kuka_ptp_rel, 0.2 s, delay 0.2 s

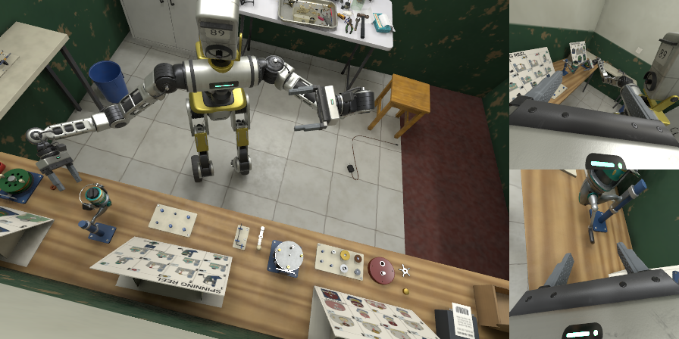R joints 5 51 62 57 -107 99 -135, 333 -662 120, 75 32 -58, 66 -31 69, 80. L joints 83 42 -26 81 -42 89 -21, 414 166 546, -11 -98 -15, -98 8 19, 110. Torso joints 361. Base. Camera 872 -132 1161, -41 19 -89, 22 97 11

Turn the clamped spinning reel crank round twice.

END
